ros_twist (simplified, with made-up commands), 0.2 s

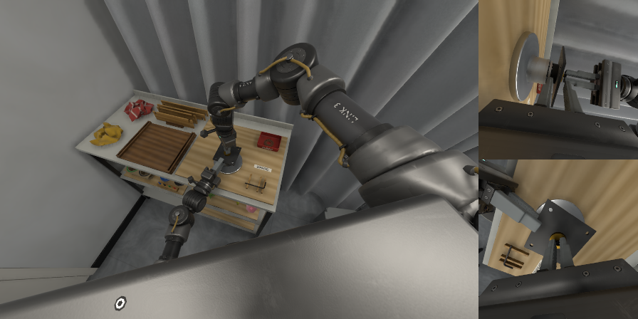R 577 -64 115, 0 0 -100, 97 23 0, 8. L 534 -26 87, 76 -65 0, 0 0 100, 22. Head -13 56. Camera 120 -17 715, 54 -13 -83, -23 -97 0

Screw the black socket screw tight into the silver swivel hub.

right_twist: {linear: {x: -0.001, y: -0.002, z: 0.000}, angular: {x: -0.01, y: 0.00, z: -2.01}}
right_gripper: {position: 0.000}
left_twist: {linear: {x: -0.118, y: 0.103, z: 0.013}, angular: {x: 0.00, y: 0.00, z: 0.00}}
left_gripper: {position: 0.050}
head: {pan: 0.00, tilt: 0.00}
